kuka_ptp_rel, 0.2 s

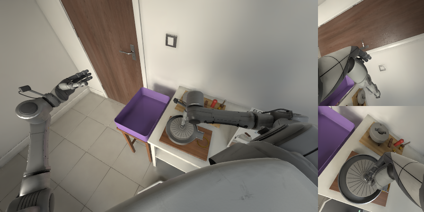R joints 7 60 -41 132 35 -93 114, 409 -324 157, -23 37 -90, 50 -75 -43, 0, tips 17 39 134, 17 61 135, 7 49 68, -12 46 60. L joints 24 19 -2 85 -87 50 -136, 676 96 445, 0 -99 17, -96 5 29, 104, tips 9 10 133, 25 -112 135, 7 -113 135, -11 -113 131. Torso joints 924. Camera 124 -31 815, 56 -25 -79, -41 -91 0

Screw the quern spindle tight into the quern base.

R: PTP_REL {A1 -1.95, A2 -4.95, A3 4.30, A4 0.18, A5 0.89, A6 -8.48, A7 20.20}
R: GRIP(0.6)
R: SET_thumb({thumb_x 1.3, thumb_y 0.3, thumb_z -0.5})
L: PTP_REL {A1 0.04, A2 0.04, A3 0.01, A4 0.03, A5 -0.01, A6 0.01, A7 0.09}
